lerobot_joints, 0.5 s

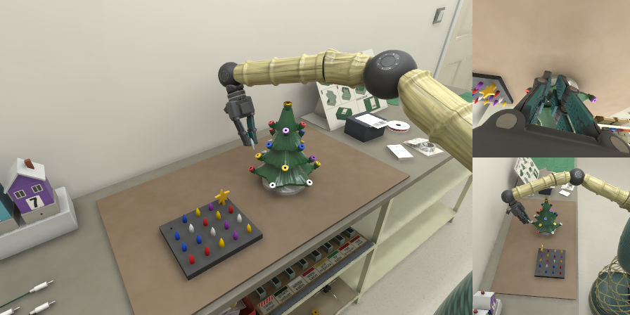R joints 112 7 51 50 -38 -104 36, 879 -46 977, -45 -3 -89, -6 -100 6, 11. Torso joints 522. Base. Camera 126 377 1466, 76 -37 -54, -47 -88 -5
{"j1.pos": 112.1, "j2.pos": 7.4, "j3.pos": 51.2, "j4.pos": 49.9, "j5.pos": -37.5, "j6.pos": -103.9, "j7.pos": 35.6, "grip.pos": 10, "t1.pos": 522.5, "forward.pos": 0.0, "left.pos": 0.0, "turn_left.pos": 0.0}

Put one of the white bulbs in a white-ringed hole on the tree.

{"j1.pos": 109.8, "j2.pos": 8.0, "j3.pos": 49.7, "j4.pos": 45.9, "j5.pos": -37.9, "j6.pos": -107.7, "j7.pos": 31.8, "grip.pos": 0, "t1.pos": 521.7, "forward.pos": 0.1, "left.pos": 0.0, "turn_left.pos": 0.0}
